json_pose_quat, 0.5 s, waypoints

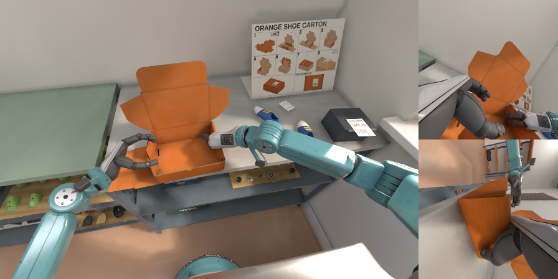R 532 -99 833, 70 6 -71, 0 100 8, 4, tips 14 38 123, 21 56 124, 4 58 125. L 468 103 906, 8 -98 -19, -99 -6 -13, 63, tips 15 -7 124, 21 -85 125, 4 -86 125. Base. Head -10 52. Camera 152 -13 1330, 61 -11 -79, -17 -99 0
{"right": {"position": [0.532, -0.099, 0.833], "rotation": [0.377, 0.017, 0.925, 0.039], "gripper": 0.004, "thumb": [0.014, 0.038, 0.123], "index": [0.021, 0.056, 0.124], "middle": [0.004, 0.058, 0.125]}, "left": {"position": [0.468, 0.103, 0.906], "rotation": [0.398, 0.530, -0.558, 0.499], "gripper": 0.063, "thumb": [0.015, -0.007, 0.124], "index": [0.021, -0.085, 0.125], "middle": [0.004, -0.086, 0.125]}, "base": [0.000, 0.000, 0.000], "head": [-0.173, 0.908]}

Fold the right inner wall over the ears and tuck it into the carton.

{"right": {"position": [0.531, -0.099, 0.839], "rotation": [0.385, 0.016, 0.922, 0.039], "gripper": 0.000, "thumb": [0.016, 0.055, 0.116], "index": [0.021, 0.045, 0.120], "middle": [0.005, 0.052, 0.123]}, "head": [-0.171, 0.908]}
